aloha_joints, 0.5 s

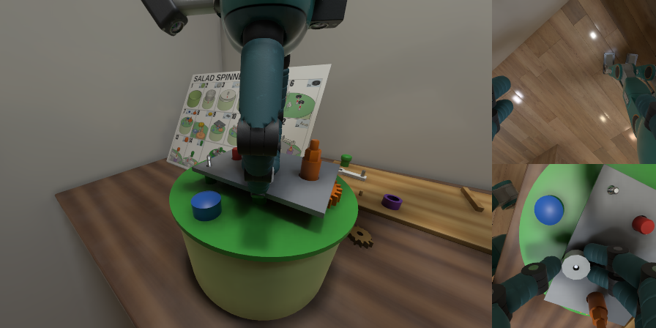R joints 95 49 -67 125 98 -92 117, 325 -67 153, 0 0 -100, 93 -36 0, 21, tips 0 -20 145, 12 17 145, -12 19 146. L joints 90 127 -56 127 -56 101 -63, 233 419 302, 1 0 -100, -1 -100 0, 112, tips 0 65 146, 12 -64 147, -12 -64 147. Torso joints 479. Base. Head -14 24. Camera 198 -22 217, 89 -22 -41, -24 -97 0
[1.572, 2.224, -0.971, 2.210, -0.976, 1.759, -1.104, 0.89, 0.000, 0.065, 0.146, 0.012, -0.064, 0.147, -0.012, -0.064, 0.147, 1.659, 0.858, -1.175, 2.177, 1.705, -1.601, 2.046, 0.16, 0.000, -0.020, 0.145, 0.012, 0.017, 0.145, -0.012, 0.019, 0.146, 0.479, 0.000, 0.000, 0.000, -0.244, 0.421]

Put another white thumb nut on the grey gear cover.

[1.571, 2.222, -0.970, 2.211, -0.976, 1.760, -1.102, 0.89, 0.000, 0.066, 0.146, 0.012, -0.064, 0.147, -0.012, -0.065, 0.147, 1.695, 1.042, -1.057, 2.203, 1.869, -1.678, 1.740, 0.24, 0.000, -0.024, 0.145, 0.012, 0.023, 0.146, -0.012, 0.024, 0.146, 0.479, 0.000, 0.000, 0.000, -0.244, 0.421]
